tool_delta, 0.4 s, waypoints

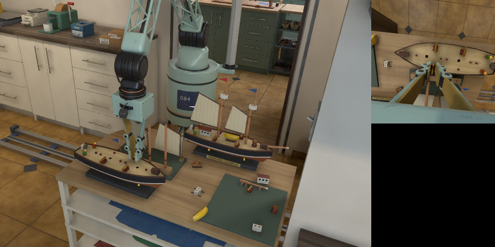R -156 703 1018, 0 100 0, -90 0 43, 14. Base. Camera 1635, 2 49 87, 100 -4 0

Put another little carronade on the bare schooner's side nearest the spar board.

R500500509500500500486
